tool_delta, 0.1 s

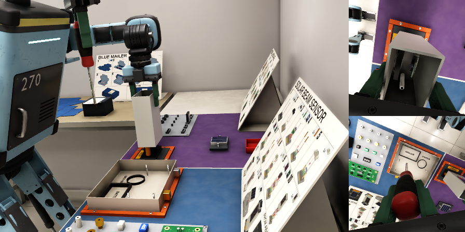R -200 27 751, 2 100 1, -41 0 91, 29. L -112 243 1026, 2 100 0, 98 -2 -20, 58. Base. Camera 428, -2 28 96, 100 9 0

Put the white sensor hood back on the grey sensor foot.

R500500500500500500472 L500500505500500500494
